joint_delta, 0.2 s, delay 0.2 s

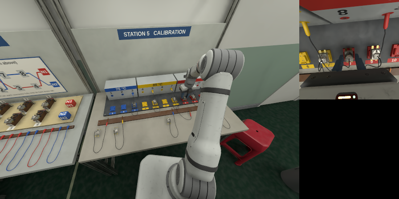R joints 8 35 95 0 49 -24, 625 -82 46, 0 0 -100, 27 -96 0, 36. Torso joints 405. Base. Head 5 46. Camera 4 157 637, 69 6 -72, 9 -100 0

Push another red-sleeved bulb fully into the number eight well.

R506443514500542507488 B500500500
